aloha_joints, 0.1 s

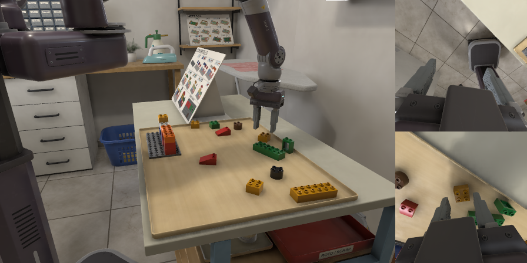R joints 31 76 2 74 0 29 -30, 465 -436 53, -1 1 -100, -3 -100 -1, 46. L joints 12 12 27 102 0 40 -28, 411 261 312, -1 0 -100, -27 -96 0, 94. Torso joints 820. Base. Camera -341 -677 362, 79 49 -37, 52 -85 -2
[0.207, 0.201, 0.469, 1.777, 0.000, 0.700, -0.482, 1.00, 0.549, 1.327, 0.036, 1.285, 0.007, 0.504, -0.528, 0.49, 0.820, 0.000, 0.000, 0.000]

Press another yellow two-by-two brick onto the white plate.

[0.208, 0.201, 0.469, 1.777, -0.001, 0.700, -0.482, 1.00, 0.552, 1.341, 0.033, 1.267, -0.004, 0.505, -0.498, 0.49, 0.820, 0.000, 0.000, 0.000]
